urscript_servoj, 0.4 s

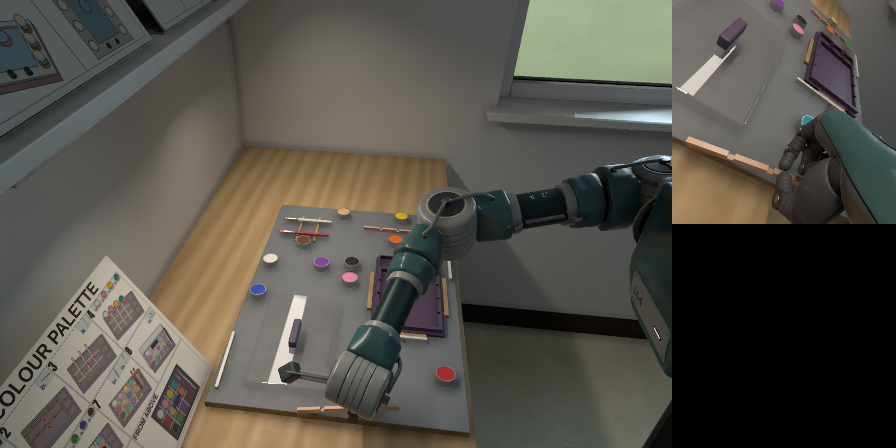R joints 80 -5 -101 65 -104 112 -15, 522 67 41, 1 1 -100, -8 -100 -1, 0, tips 16 37 107, 19 53 109, 6 44 68, -10 41 60, -21 40 55. Torso joints 635. Base. Camera 491 600 798, 10 -81 -57, -99 -13 1
servoj([1.3972, -0.0827, -1.7601, 1.1311, -1.8198, 1.9545, -0.2559])
rq_move(255)
set_thumb([0.016, 0.037, 0.107])
set_index([0.019, 0.053, 0.109])
set_middle([0.006, 0.044, 0.068])
set_ring([-0.010, 0.041, 0.060])
set_little([-0.021, 0.040, 0.055])
set_torso([0.635])
set_base([0.000, 0.000, 0.0000])

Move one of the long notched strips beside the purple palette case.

servoj([1.4295, -0.0378, -1.7605, 1.2228, -1.8194, 1.9684, -0.2685])
rq_move(254)
set_thumb([0.021, 0.050, 0.099])
set_index([0.022, 0.040, 0.100])
set_middle([0.006, 0.044, 0.067])
set_little([-0.021, 0.040, 0.054])
